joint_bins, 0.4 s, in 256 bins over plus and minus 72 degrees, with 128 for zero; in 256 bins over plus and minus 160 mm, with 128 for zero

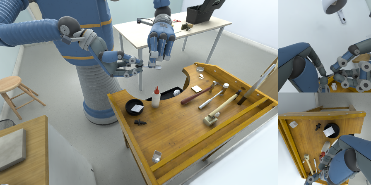R joints 77 3 98 88 69 43 8, 638 394 503, 21 98 1, 2 0 -100, 0, tips 26 62 197, 42 89 200, 11 87 199, -19 68 90. L joints 144 18 -30 127 -51 68 24, 654 453 496, 54 -23 -81, -82 4 -57, 0, tips 29 -59 176, 33 -89 179, 11 -72 101, -19 -69 90. Torso joints 325. Camera 1114 358 826, -69 6 -72, 10 100 -1

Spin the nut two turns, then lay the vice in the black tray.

127 127 117 139 66 136 141 0 128 128 128 128 128 128 128 128 128 128 128 128 128 128 128 128 128 128 128 0 128 128 128 128 128 128 128 128 128 128 128 128 128
